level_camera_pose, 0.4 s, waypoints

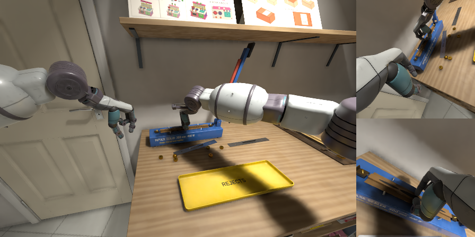R 39 368 629, 0 100 2, -16 -2 99, 0, tips 24 42 133, 27 71 136, 9 54 81. L -222 270 428, 1 100 0, -49 0 -87, 14, tips 21 -34 153, 23 -83 154, 8 -54 93. Base. Head 14 26. Camera 449, 0 44 90, 100 0 0
R510592407500600502484498599000t500500500i500500500m500500500 L444567357501600500451500413014t500500500i500500500m500500500 B500500500 E500500

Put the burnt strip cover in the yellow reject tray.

R510586407500600502484498599000t501507497i501493497m500501498
